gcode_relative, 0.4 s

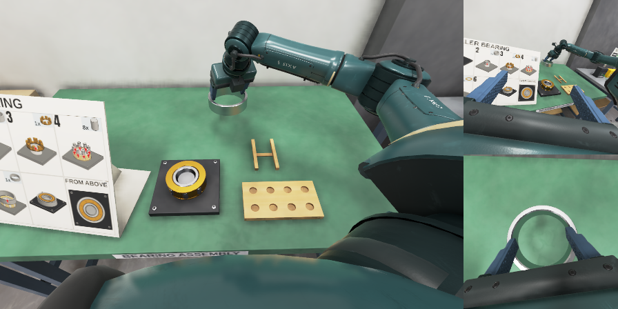R 605 -339 132, 47 -10 -88, -19 -98 1, 83. L 289 317 309, 56 -83 -7, -83 -56 3, 110. Base. Head -31 48. Camera 98 -42 497, 57 -35 -74, -52 -85 0

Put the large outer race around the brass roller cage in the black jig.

T1 G91 G1 X-54.6 Y74.7 Z2.1 A0.2 B0.1 C7.2 S86.0
